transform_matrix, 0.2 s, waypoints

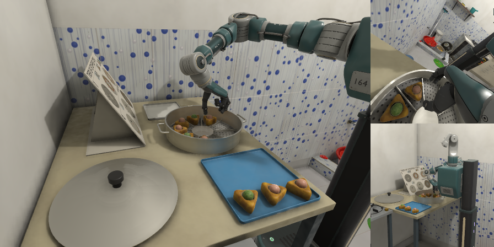R 390 -344 877, -2 -6 -100, -100 7 2, 54, tips 14 12 125, 24 81 125, 6 82 126, -10 41 63, -22 40 57. Base. Camera 787 321 1194, -34 -83 -45, -93 37 3
matrix: -0.065 -0.998 -0.025 0.390 -0.996 0.067 -0.061 -0.344 0.063 0.021 -0.998 0.877; gripper: 0.054; thumb: 0.014 0.012 0.125; index: 0.024 0.081 0.125; middle: 0.006 0.082 0.126; ring: -0.010 0.041 0.063; little: -0.022 0.040 0.057
base: 0.000 0.000 0.000

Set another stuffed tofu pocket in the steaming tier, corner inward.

matrix: 0.166 -0.986 -0.006 0.399 -0.985 -0.165 -0.059 -0.294 0.058 0.016 -0.998 0.897; ring: -0.010 0.041 0.065; little: -0.021 0.040 0.057
base: 0.000 -0.001 0.001
